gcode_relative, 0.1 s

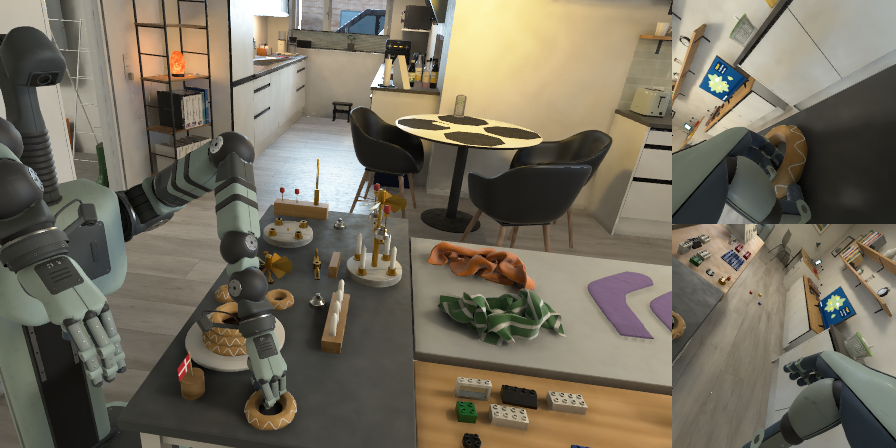R 532 -179 245, 0 0 -100, 100 0 0, 81, tips 13 -10 103, 18 89 104, 3 90 105, -11 90 102. L 580 64 -2, 5 -3 -100, -90 44 -5, 13, tips 14 -19 90, 15 -53 92, 5 -36 61, -8 -34 56. Base. Camera 990 -383 616, -49 77 -41, 83 56 6

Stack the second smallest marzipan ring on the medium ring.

T2 G91 G1 X0.0 Y0.0 Z0.0 A0.0 B0.0 C0.0 S0.0
T2 M100 (middle) 0.0 0.5 -1.2
T2 M100 (ring) 0.0 0.0 -1.1
